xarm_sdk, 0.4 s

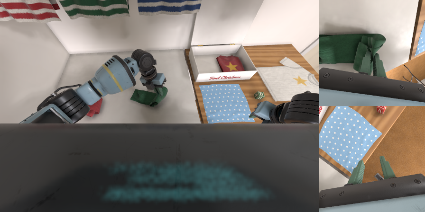R 318 -392 277, 29 -22 -93, -61 -79 0, 40. L 500 -2 190, -13 -33 -93, -37 -86 36, 9. Base. Head 0 62. Camera 136 0 729, 47 0 -88, 0 -100 0
right.set_servo_cartesian([317.6, -391.9, 277.3, -179.7, -21.4, -37.9])
right.set_gripper_position(307)
left.set_servo_cartesian([500.2, -1.6, 190.2, 159.2, -0.6, -23.2])
left.set_gripper_position(66)
base.move(0.0, 0.0, 0.0)
head.move(0.0, 61.9)

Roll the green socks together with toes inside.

right.set_servo_cartesian([317.8, -391.9, 277.5, -179.7, -21.3, -38.0])
left.set_servo_cartesian([501.8, 3.8, 190.8, 144.3, -1.1, -20.1])
left.set_gripper_position(47)
base.move(0.0, 0.1, 0.0)
